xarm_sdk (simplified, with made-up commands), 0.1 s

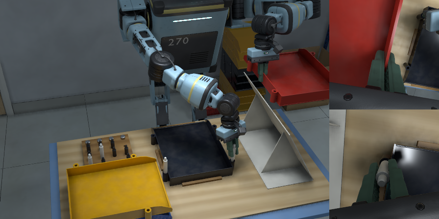R 630 32 99, 23 10 -97, 37 -93 -1, 15. L 497 177 337, 26 0 -97, 0 -100 0, 3. Base. Camera 1759 -515 1240, -77 19 -60, 23 97 0
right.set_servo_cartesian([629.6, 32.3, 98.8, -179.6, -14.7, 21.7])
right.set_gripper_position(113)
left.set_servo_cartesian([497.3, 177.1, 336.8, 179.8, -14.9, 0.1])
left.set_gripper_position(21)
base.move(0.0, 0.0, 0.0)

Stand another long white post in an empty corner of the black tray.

right.set_servo_cartesian([629.5, 32.4, 88.7, -179.7, -14.7, 21.7])
right.set_gripper_position(0)
left.set_servo_cartesian([497.0, 177.2, 338.0, 180.6, -14.9, -0.1])
left.set_gripper_position(3)
base.move(0.0, -0.1, 0.0)
